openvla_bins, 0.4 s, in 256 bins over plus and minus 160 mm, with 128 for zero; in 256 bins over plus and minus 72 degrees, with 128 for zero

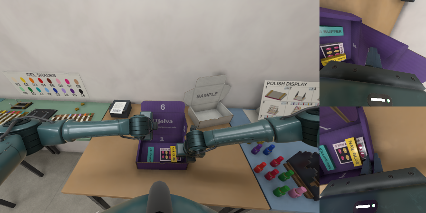R 123 235 593, 0 57 82, 100 1 -1, 9. L -43 91 599, 10 14 99, 1 -99 14, 0. Base. Head 0 40. Camera 1434, 0 -77 -64

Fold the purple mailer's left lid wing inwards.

128 128 128 128 129 128 60 119 139 115 128 128 128 0 128 128 128 128 128
